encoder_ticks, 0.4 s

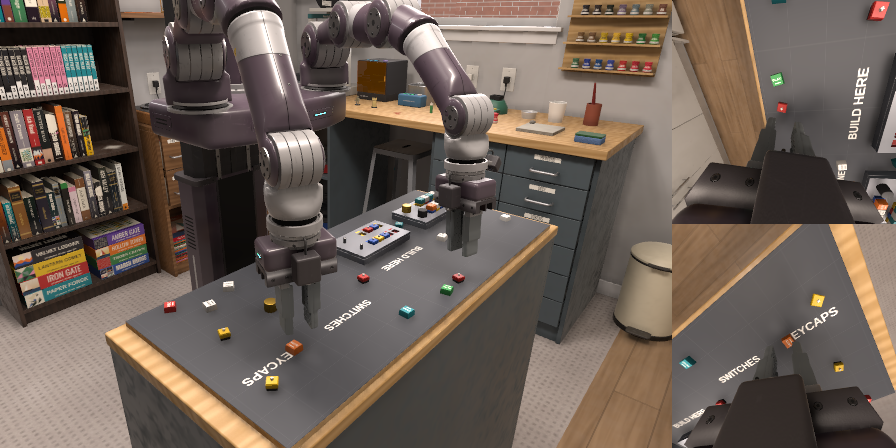R joints 22 58 14 69 1 38 2, 521 -374 907, 1 1 -100, -41 -91 -1, 24. L joints -23 72 3 51 -1 47 -83, 589 -39 918, 9 -3 -100, -95 28 -10, 24. Torso joints 799. Base. Camera 917 -755 1283, -60 69 -40, 75 66 1
2299,2707,2213,2830,2057,2485,2065,24,1781,2872,2083,2632,2040,2588,1109,24,799,0,0,2048

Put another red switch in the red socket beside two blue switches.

2363,2836,2135,2663,2048,2600,2253,24,1776,2926,2066,2575,2046,2596,1105,24,799,0,0,2048
